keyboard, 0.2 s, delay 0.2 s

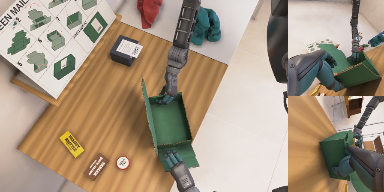R 33 1102 499, -64 73 -25, 33 -4 -94, 3, tips 18 43 123, 21 62 124, 4 62 124, -12 60 121. L 77 1035 202, -33 69 64, 33 72 -61, 60, tips 14 -9 124, 21 -83 125, 4 -83 125, -12 -84 122. Base. Camera 1138, -4 91 42, 100 4 0

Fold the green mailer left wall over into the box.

R> i1 x3 L> a2 r12 w26 e4 x2
